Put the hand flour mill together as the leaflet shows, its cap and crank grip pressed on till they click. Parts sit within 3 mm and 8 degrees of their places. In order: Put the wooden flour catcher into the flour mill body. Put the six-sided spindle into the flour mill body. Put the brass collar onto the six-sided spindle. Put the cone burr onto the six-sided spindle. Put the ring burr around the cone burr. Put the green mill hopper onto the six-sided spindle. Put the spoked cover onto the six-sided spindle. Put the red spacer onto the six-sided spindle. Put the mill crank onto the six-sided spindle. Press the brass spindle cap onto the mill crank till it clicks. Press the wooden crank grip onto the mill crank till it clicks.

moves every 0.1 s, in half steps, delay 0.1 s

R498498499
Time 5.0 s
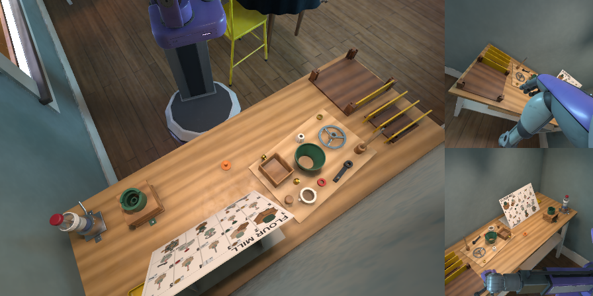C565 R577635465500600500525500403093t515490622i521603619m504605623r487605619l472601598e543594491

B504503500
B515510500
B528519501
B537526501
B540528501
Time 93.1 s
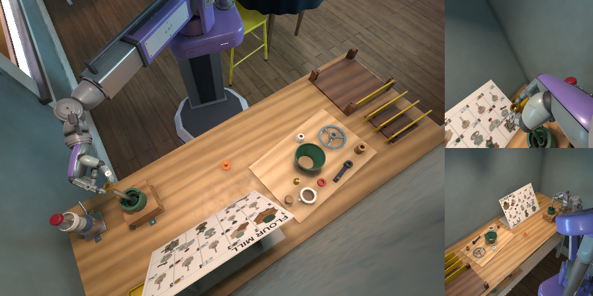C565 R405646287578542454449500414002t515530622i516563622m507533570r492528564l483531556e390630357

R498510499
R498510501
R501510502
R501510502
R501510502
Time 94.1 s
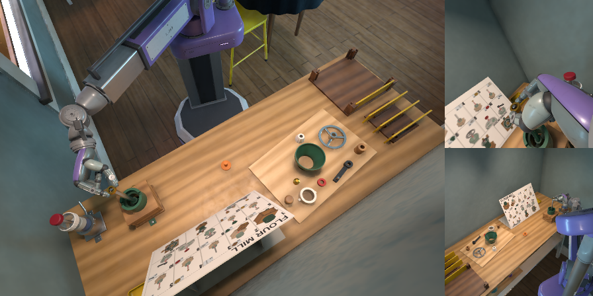C565 R405653286578542454449501414002t515530622i516563622m507533570r492528564l483531556e390635356

hold
hold
hold
R501512502
R501528502
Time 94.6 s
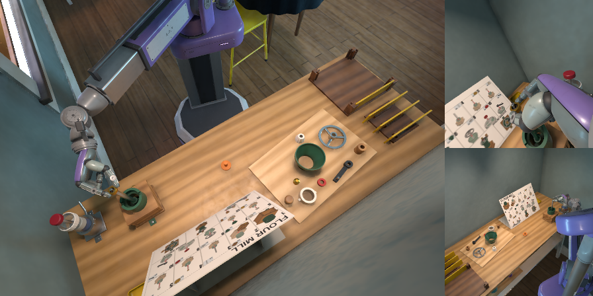C565 R405654286578542454449500414002t515530622i516563622m507533570r492528564l483531556e390636356

R501542502
R502546499
R502550499
R501552502
R501554502
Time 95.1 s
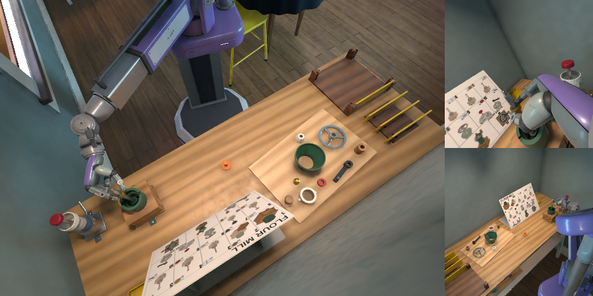C565 R405665286578542454449500414002t515530622i516563622m507533570r492528564l483531556e390645356

R501552502
R501544502
R501534502
R500526500
R500522500
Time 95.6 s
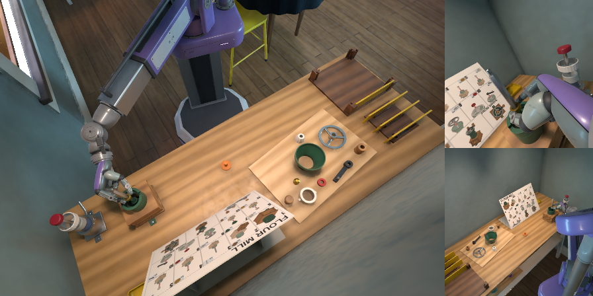C565 R405676286578542454449500414002t515530622i516563622m507533570r492528564l483531556e390655356

R501512502
hold
R501498502
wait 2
Rt501505499i501496499r500500499
Rt501500500i500499500r500500501l501500500
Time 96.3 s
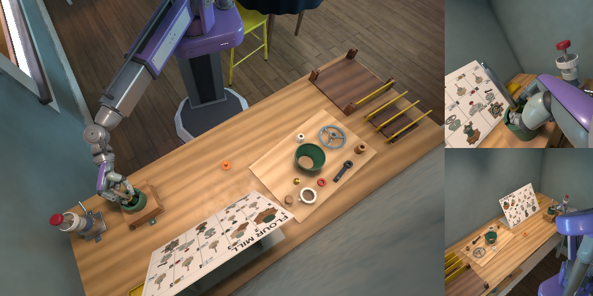C565 R405679286578542454449500414003t515530622i516563622m507533570r492528564l483531556e390657356

Rt500499500i500501500r499500500l500500499
R501498502r500500499l499500500
Rt500499500i500501500r500500499l500500501
Rt500499500i500501500l500500501
Rt500495500i500505500m500500501r500500501
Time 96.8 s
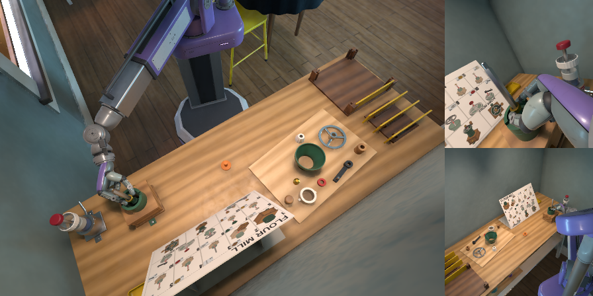C565 R405679286578542454449500414005t515528622i516565623m507533570r492528565l483531556e390657356

Rt500490500i500510500m500502505r500501505l500499505
Rm499501510l500500509
Rm499500510l500500506
Rt500498500m499502509r499502508l500502509
Rm500503505
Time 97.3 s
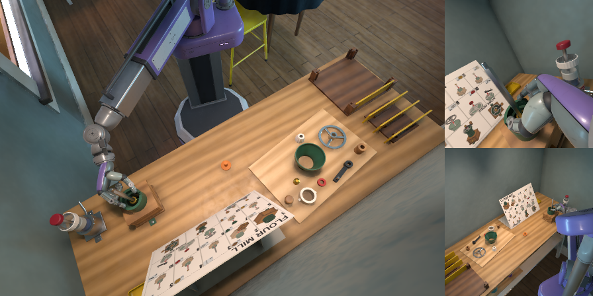C565 R405679286578542454449500414020t515519622i516575623m506533580r492529570l482530563e390657356

R501498502m500503505r499502506
hold
R501488504r500500501l500501502
R501470504i500501500m500500502
R486452510m500500501
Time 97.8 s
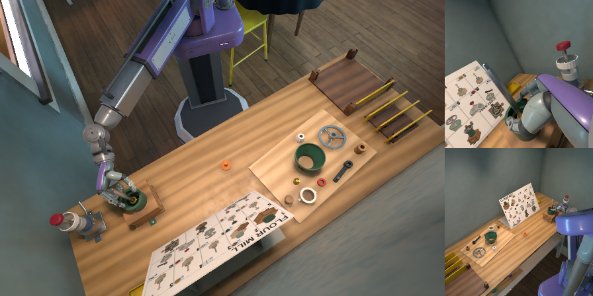C565 R405677287578542454449501414022t515519622i516575623m506536586r491532578l482532570e390655357

R461440525
R449422532i499500500
R454406529
R474392517
R492384508
